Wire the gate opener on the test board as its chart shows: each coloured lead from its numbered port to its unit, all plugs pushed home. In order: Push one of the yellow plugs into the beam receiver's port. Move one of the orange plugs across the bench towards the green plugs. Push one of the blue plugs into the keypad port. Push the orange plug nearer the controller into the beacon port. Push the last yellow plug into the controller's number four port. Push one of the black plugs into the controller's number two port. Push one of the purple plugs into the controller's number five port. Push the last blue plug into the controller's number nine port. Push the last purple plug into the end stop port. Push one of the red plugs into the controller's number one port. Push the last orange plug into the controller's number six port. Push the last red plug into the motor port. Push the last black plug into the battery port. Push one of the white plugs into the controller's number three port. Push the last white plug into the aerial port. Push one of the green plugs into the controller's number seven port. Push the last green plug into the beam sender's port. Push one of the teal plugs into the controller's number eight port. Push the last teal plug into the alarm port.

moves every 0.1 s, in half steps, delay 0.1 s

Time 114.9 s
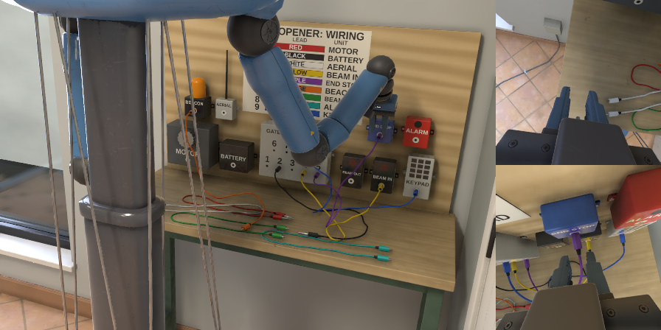C520 R602605627520588544591500459024e541603563 L405633648514592536594500465026e403616556

R443478415504536497500
R425496424503542499500
R414516439503546499500
R406534459501550503500
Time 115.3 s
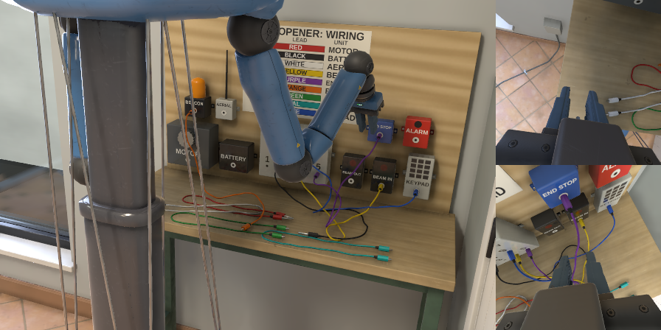C520 R587604611534586538575500434024e526612553 L405633648514592536594500465026e403616556

R403546480497552505500
R402554495497554507500
R405560503498554508500
R409562510501554507500
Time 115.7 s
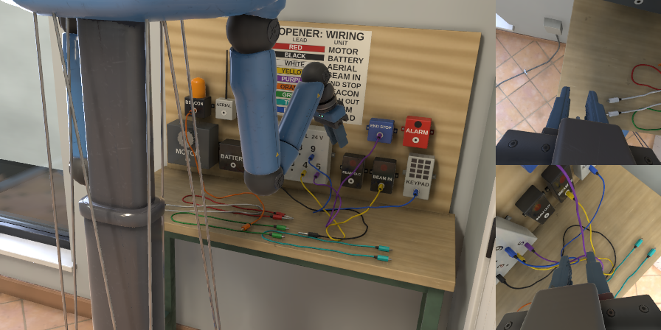C520 R565615609542588521542501409024e510616545 L405633648514592536594500465026e403616556

R413566516502554505500
R416570517504552506500
R420574519505552507500
R424580519505552507500
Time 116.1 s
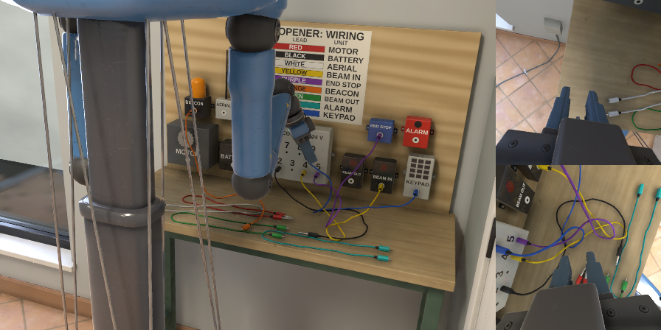C520 R547631613544589505503505400024e505617542 L405633648514592536594500465026e403616556

R431586520503548508500
R440588518497546510500
R451588514496544509500
R464582511497536507500
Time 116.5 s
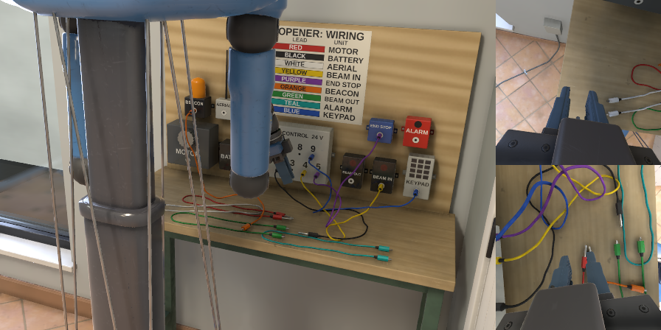C520 R533650617539591489468503405024e504616546 L405633648514592536594500465026e403616556

R477572507497526505500
R488558503498516504500
R496544500
R498524499501502503500
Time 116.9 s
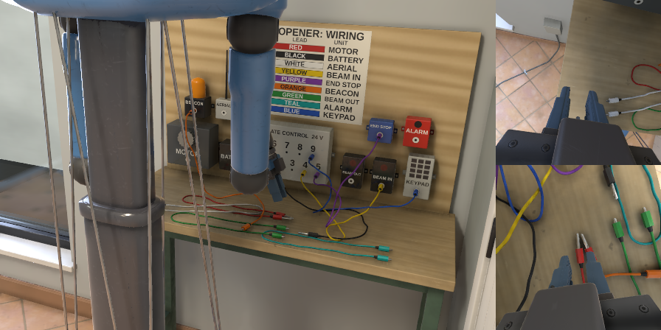C520 R530663618535592482455500411024e504616549 L405633648514592536594500465026e403616556

hold
hold
hold
R496506505500500500497
R492510507
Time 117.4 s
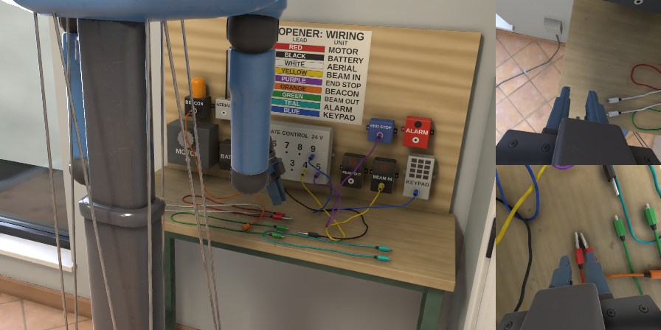C520 R530665618534592482455500411024e504616549 L405633648514592536594500465026e403616556

R491512509501502498500
R491514509501504498500
R492522507
R495528506
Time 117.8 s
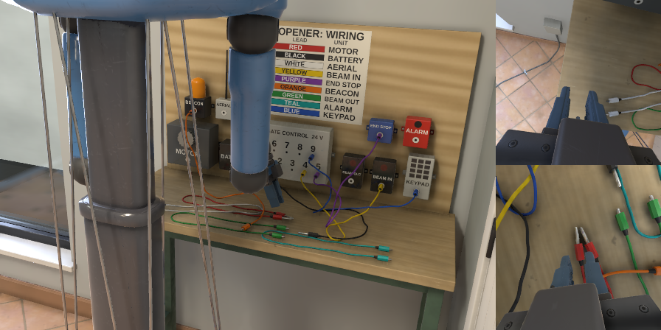C520 R528668620535592482453500412021e503615551 L405633648514592536594500465026e403616556

R496530503
R498526499
R500516500
R500508500
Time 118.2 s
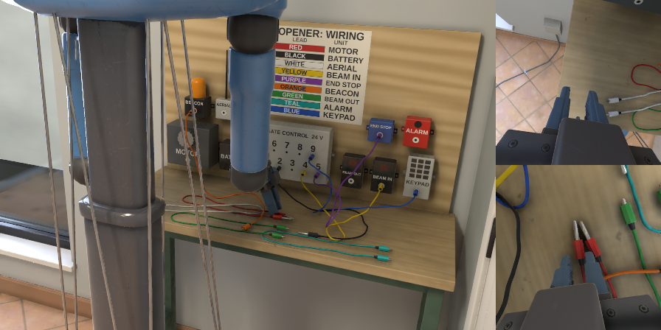C520 R527674620535592482453500412021e503615551 L405633648514592536594500465026e403616556

R504504497
R509502495
R512502493
R512500493
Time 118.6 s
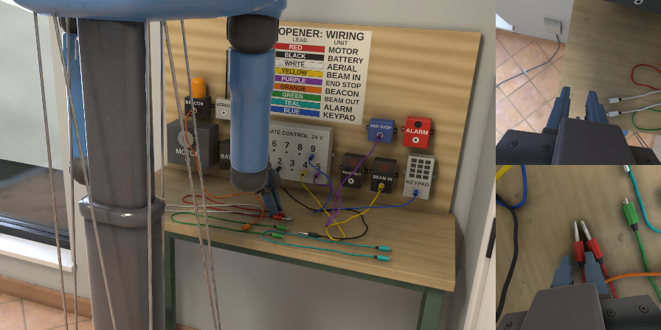C520 R529675620535592482453500412021e504615551 L405633648514592536594500465026e403616556

R510500494
R507500495
hold
hold
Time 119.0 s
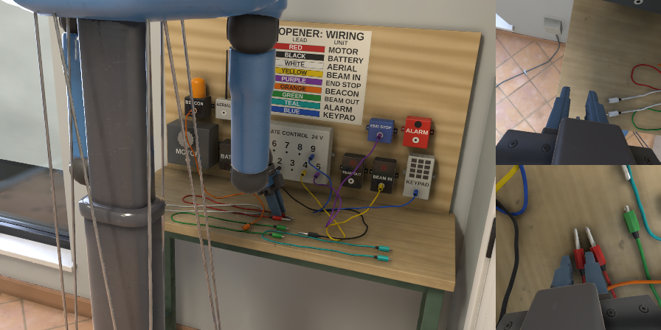C520 R530675619535592482453500412021e504616550 L405633648514592536594500465026e403616556

R499498502500500500479
hold
hold
hold
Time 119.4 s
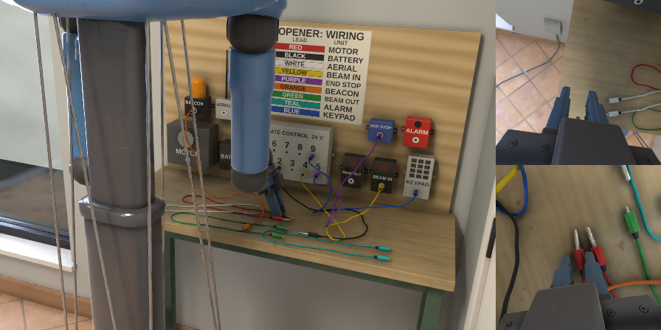C520 R530675619535592482453500412021e504616550 L405633648514592536594500465026e403616556

hold
hold
hold
hold
R511482496
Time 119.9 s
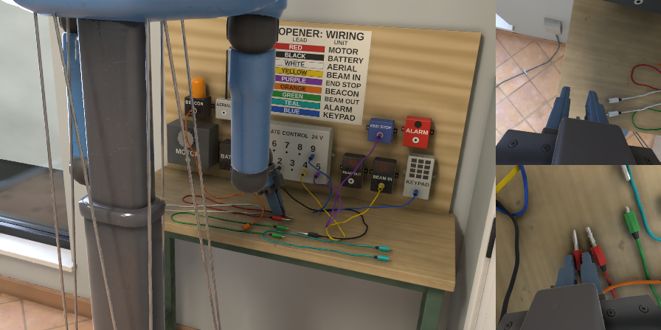C520 R530675619535592482453500412013e504616550 L405633648514592536594500465026e403616556

R521460492500494500500
R521446497500476500500
R518438504498458499500
R509434513498446499500
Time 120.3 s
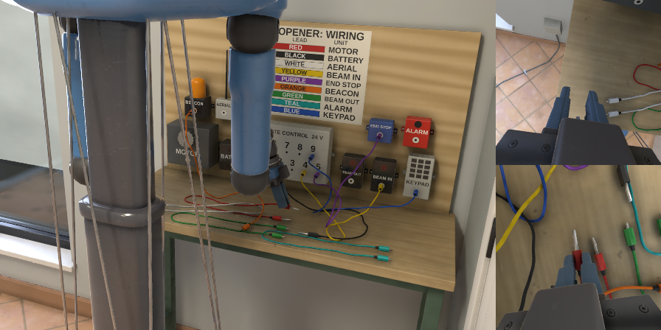C520 R535664619537592488469500405013e504616546 L405633648514592536594500465026e403616556

R498434519499440497500
R486440524499436497500
R480446528500436500500
R472454531500438500500
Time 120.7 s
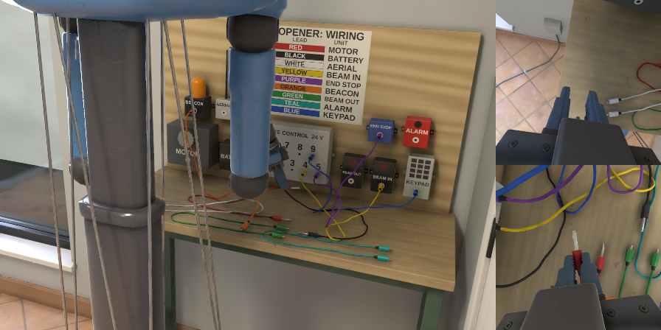C520 R532650624539592506516500401013e503617543 L405633648514592536594500465026e403616556

R464462534501436498500
R459470538501436498500
R455478543500436500500
R456486550500436500500
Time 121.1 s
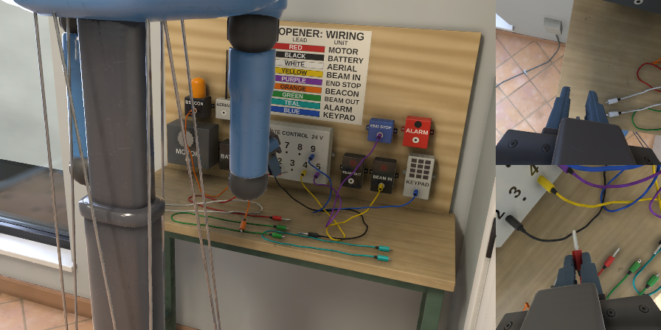C520 R523643632532591524561500421013e503617543 L405633648514592536594500465026e403616556

R457498557500438500500
R465510563502440501500
R475518566502444501500
R488528563502462501500
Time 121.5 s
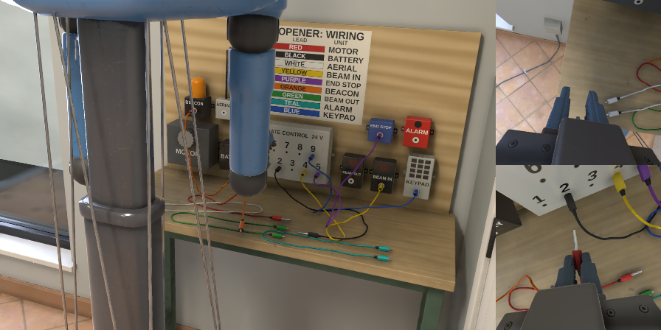C520 R516645646518591537590500456013e503616548 L405633648514592536594500465026e403616556

R496532558502480501500
R501534545
R504530529
R505518513
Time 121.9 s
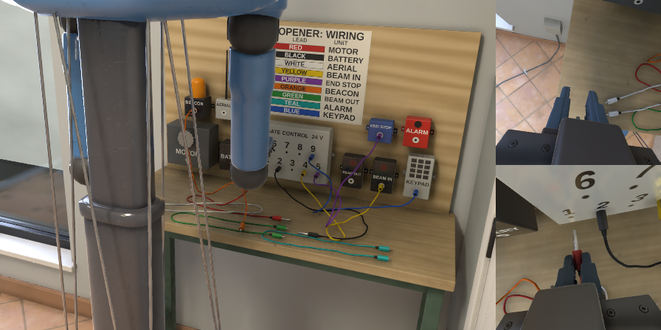C520 R516652656515591538593500464013e504615555 L405633648514592536594500465026e403616556

hold
hold
hold
hold
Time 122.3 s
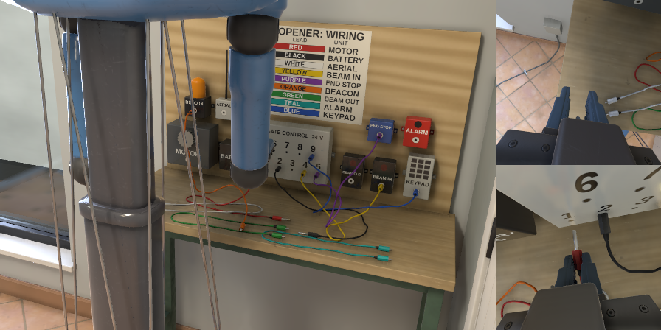C520 R516653656515591539593500464013e504614555 L405633648514592536594500465026e403616556

R503500508501498498500
R504500515501496498500
R505498513
R504498511
R504500511
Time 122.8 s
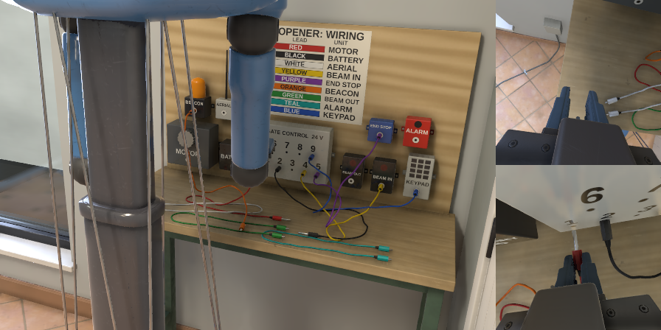C520 R517653659515591539594500465013e504614557 L405633648514592536594500465026e403616556

R504500511
R504498511
R506498512
hold
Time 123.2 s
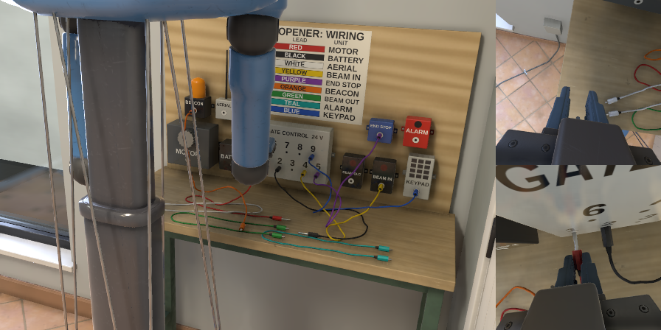C520 R518653661515591539594500465013e504613560 L405633648514592536594500465026e403616556

hold
hold
hold
R502500505
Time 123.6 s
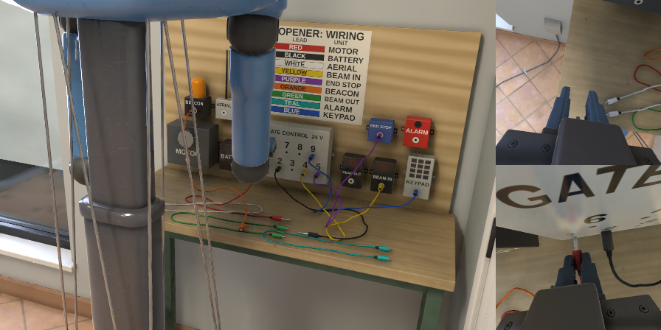C520 R518653662515591539594500465013e504613560 L405633648514592536594500465026e403616556

R505500513
R507500519
R509500522
R508500524
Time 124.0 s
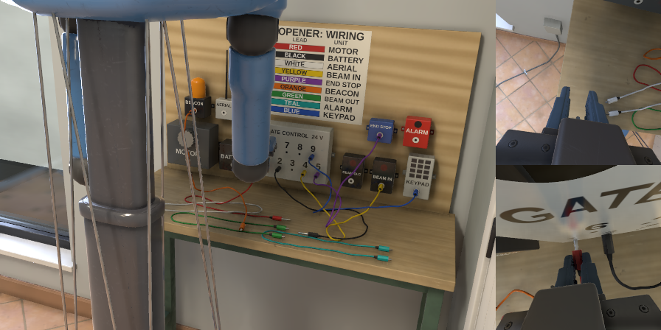C520 R519653664515591539594500465013e505612563 L405633647514592536594500465026e403616556

R509500527503500499500
R511500528
R508500524
R508500520
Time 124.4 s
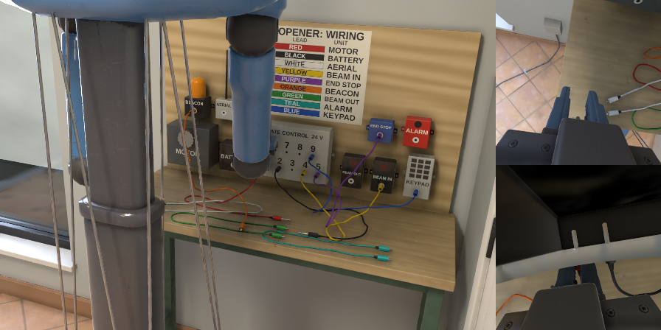C520 R520653667514591539594500465013e505611566 L405633647514592536594500465026e403616556

R508500521
hold
hold
hold
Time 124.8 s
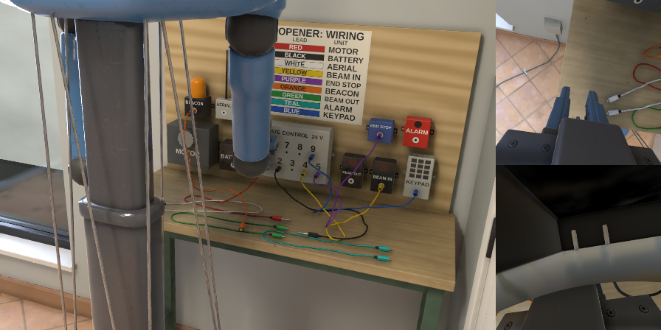C520 R520653667514591538594500465013e505611566 L405633647514592536594500465026e403616556

R503500512
R500500504
R500500500
R497500496
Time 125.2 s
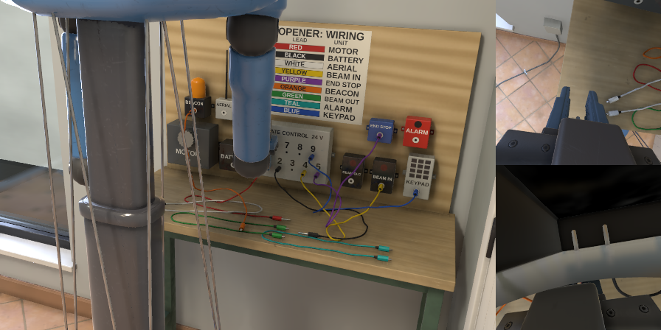C520 R520653667515591539594500465013e505612565 L405633648514592536594500465026e403616556

hold
hold
R500498500
R499498502500498500511
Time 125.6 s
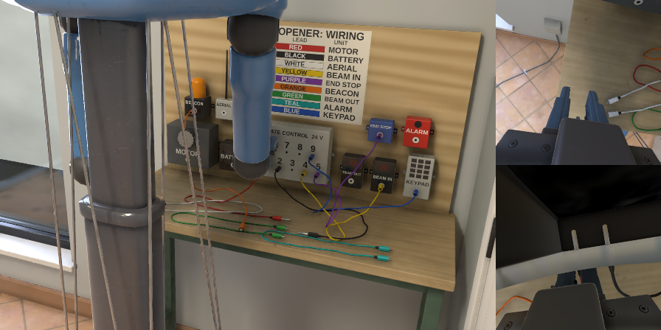C520 R520653667515591540594500465013e505612564 L405633648514592536594500465026e403616556

hold
R499498502
hold
R500500500
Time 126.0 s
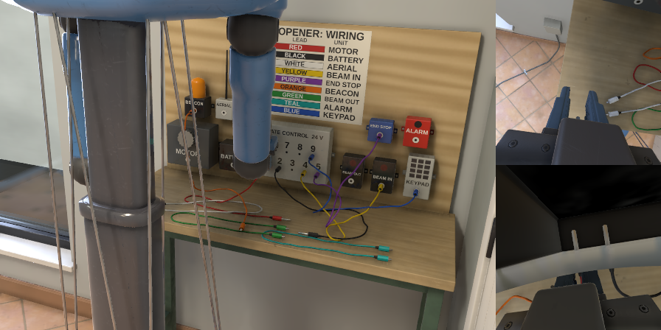C520 R520653667515591540594500466024e505611565 L405633648514592536594500465026e403616556

hold
R500498496 L504500497500502500500
R498486481 L523500489500512500500
R498472463 L546500478500526500500
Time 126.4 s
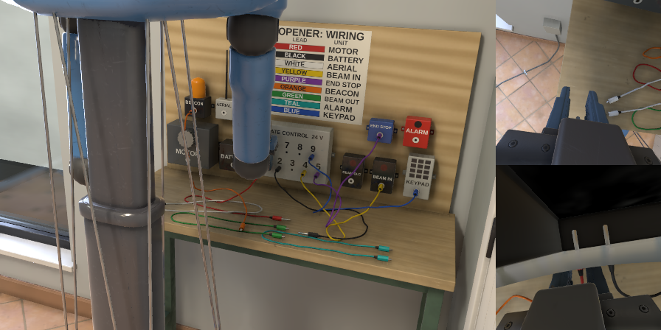C520 R519652665515591540594500466024e505612563 L407633647515592536592500461026e403616555

R505464447500500500503 L565502467500540500500
R514462434 L579502460500550500500
R525464421 L587504457500558500500
R534468410497502501500 L588506456501564498500
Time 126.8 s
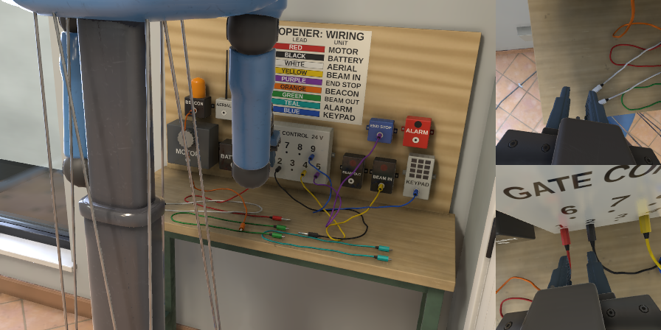C520 R522643651515590540594500466027e505615552 L423634639526592528572500431026e399615551

R541474406 L585506457499568497500
R544478408 L582506459498568499500
R545480406497500501500 L579506460500566500500
R548482405496500500500 L575506459501566498500
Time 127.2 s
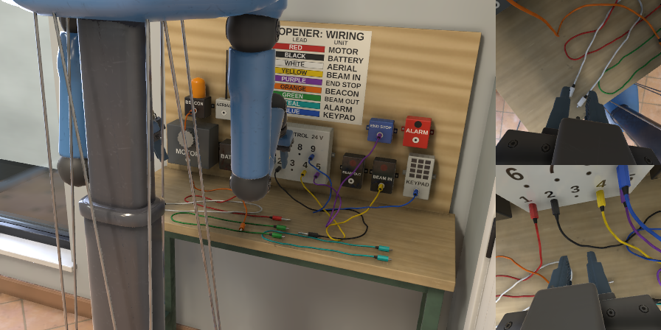C520 R531638630514591539594500466027e504617537 L442636629536592512530500405026e396615555

R549484406 L573506459499568497500
R549486408 L570508460498568499500
R547488412497502501500 L567510461500566500500
R545490420 L567510461501566498500
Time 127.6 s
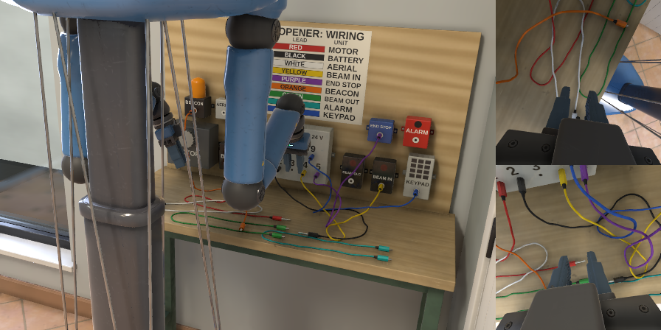C520 R542635610514592538594500465027e498617526 L457638620537592492479500402026e397617563

R541494429 L567510461502566496500
R534496439 L567512461503566493500
R528494451498500499500 L567514461506568492500
R520496463 L567516461505566494500
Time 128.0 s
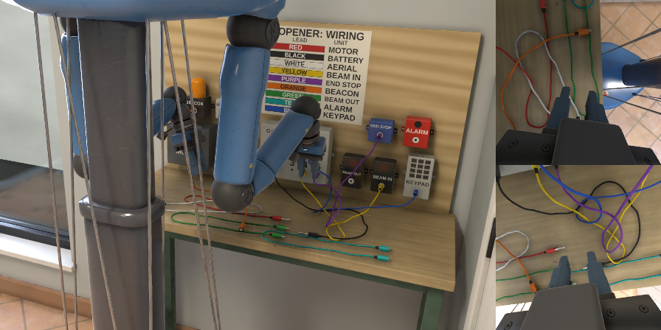C520 R549633596514592537594500465027e493616523 L472641611532592477434505425026e402617571

R512498479 L569520462505566494500
L571522463507566495500
L568528464505566498500
L568534464504566500500
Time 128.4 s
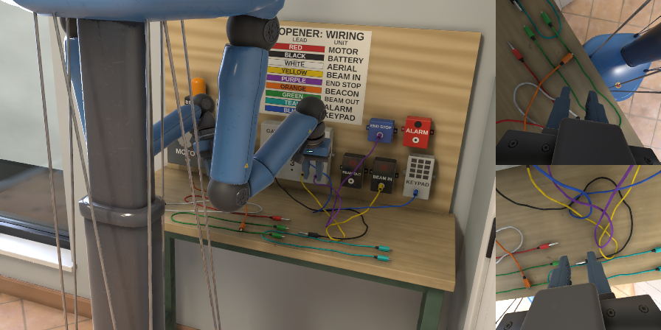C520 R550633594514592537594500465027e492616523 L486646603520592467406509466026e412616579

L565540467503564504500
L559544470500558509500
L544548477497550510500
L532548484497540512500
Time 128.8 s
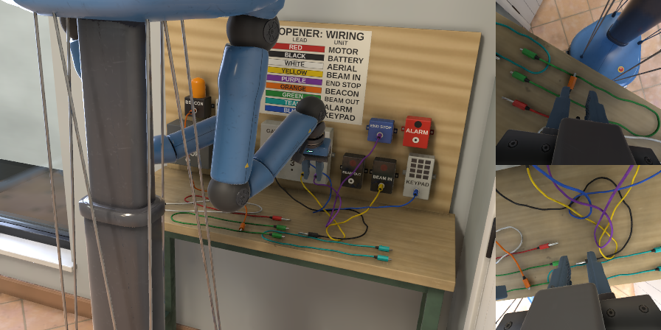C520 R551633594514592537594500465027e492616523 L499656596499593463401503511026e428612584

L520546492497524507500
L509540495499510502500
L501524498
L500506500501500498500
